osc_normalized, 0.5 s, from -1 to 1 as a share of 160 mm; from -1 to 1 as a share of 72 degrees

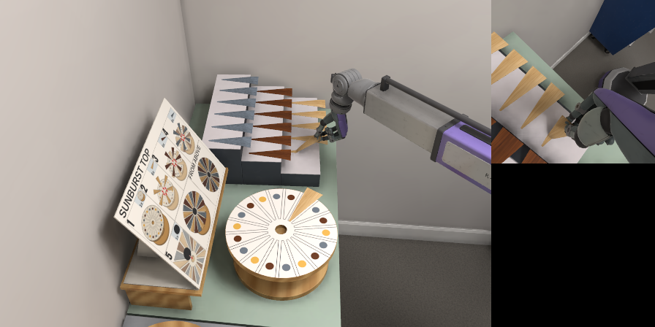R 583 -523 134, 71 3 -71, -70 -9 -71, 0, tips 15 43 122, 24 55 121, 6 54 124, -8 29 68, -16 30 59. Base. Camera 633 624 1109, 12 -71 -69, -99 -13 -4

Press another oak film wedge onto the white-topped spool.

[0.010, 0.001, 0.336, 0.000, 0.000, 0.000, 1.00, 0.000, 0.000, 0.000, 0.000, 0.000, 0.000, 0.000, 0.000, 0.000, 0.001, 0.000, -0.014, -0.004, 0.005, -0.008, 0.000, 0.000, 0.000]
